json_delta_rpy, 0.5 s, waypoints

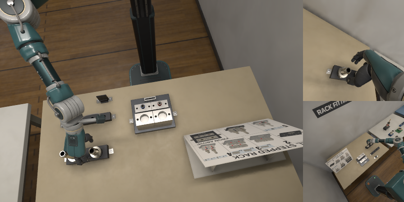R 696 -304 141, -1 0 -100, 97 -24 -1, 54, tips 15 13 124, 24 81 125, 6 81 125, -10 40 66, -22 39 60. Base. Camera 824 -29 869, -38 0 -93, 14 99 -5

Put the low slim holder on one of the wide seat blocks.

{"arm": {"position": {"x": 3.6, "y": -2.8, "z": -42.6}, "grip": 0.38, "thumb": {"thumb_x": 0.1, "thumb_y": 8.0, "thumb_z": 0.1}, "index": {"index_x": 0.0, "index_y": -9.8, "index_z": 0.0}, "middle": {"middle_x": 0.0, "middle_y": -9.9, "middle_z": 0.0}, "ring": {"ring_x": 0.0, "ring_y": 0.0, "ring_z": 0.1}, "little": {"little_x": 0.2, "little_y": 0.0, "little_z": 0.1}}, "base": {"forward": 0.1, "left": 0.1, "turn_left": 0.0}}
